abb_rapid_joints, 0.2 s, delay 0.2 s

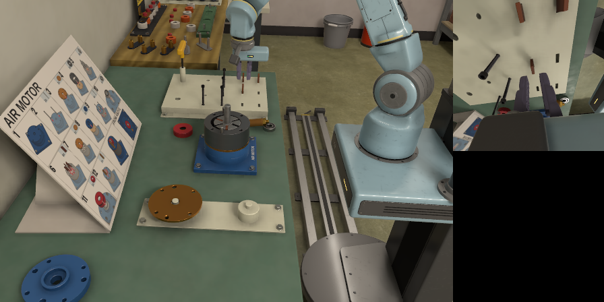R joints 39 28 18 114 -25 47 63, 470 -193 58, 0 0 -100, -100 -2 0, 17. Torso joints 483. Base. Camera 447 932 574, 4 -81 -58, -100 -7 2
MoveAbsJ [38.9,27.9,17.8,113.8,-25.1,46.7,63.4], vmax, fine, tool0;
g_MoveTo 17.0;
Set_torso [482.5];
Set_base [0.0,0.0,0.0];

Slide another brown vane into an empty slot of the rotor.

MoveAbsJ [38.7,28.3,17.5,114.2,-25.1,45.8,63.9], vmax, fine, tool0;
Set_base [0.0,-0.2,0.0];
